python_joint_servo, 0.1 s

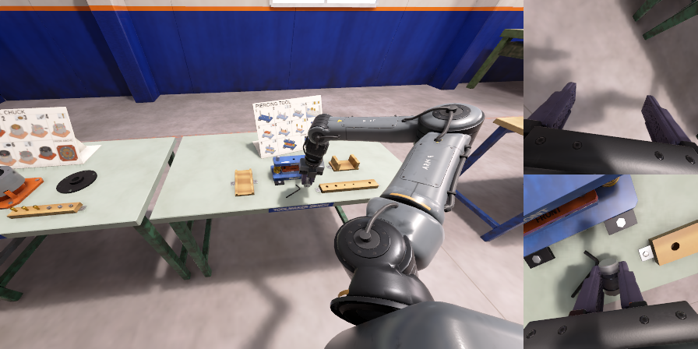R joints 58 127 -77 112 -68 6 -22, 148 -676 941, 2 -11 -99, -98 -20 1, 24. L joints 40 29 -52 91 -72 -40 -77, 503 96 744, 23 -25 -94, -36 -92 16, 94. Torso joints 368. Base. Head -73 43. Camera 184 -79 1506, 21 -70 -68, -96 -29 0
right.servo_j([1.007, 2.211, -1.347, 1.949, -1.189, 0.103, -0.382])
right.gripper.move(0.024)
left.servo_j([0.693, 0.502, -0.915, 1.580, -1.253, -0.700, -1.349])
left.gripper.move(0.094)
torso.move(0.368)
base.move(0.000, 0.000, 0.000)
head.move(-1.278, 0.752)

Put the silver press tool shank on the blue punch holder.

right.servo_j([1.009, 2.258, -1.313, 2.046, -1.168, -0.036, -0.313])
right.gripper.move(0.000)
left.servo_j([0.693, 0.501, -0.915, 1.580, -1.252, -0.700, -1.348])
head.move(-1.276, 0.752)
